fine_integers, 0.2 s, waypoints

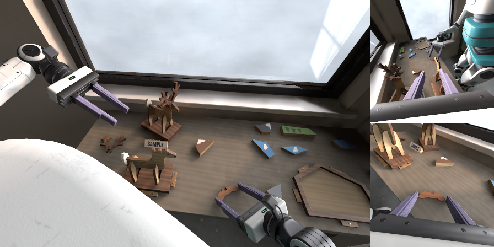R 394 31 18, 32 68 -67, 91 -42 0, 93. L 305 412 268, 22 -82 -53, -97 -26 0, 48. Base. Head 35 46. Camera 136 46 590, 57 40 -72, 57 -82 0
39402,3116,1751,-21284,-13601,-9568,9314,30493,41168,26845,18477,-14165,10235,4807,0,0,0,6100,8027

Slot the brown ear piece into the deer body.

39406,3124,1755,-21299,-13595,-9532,8082,30498,41169,26841,18476,-14166,10234,4807,-6,-4,-1,6098,8027
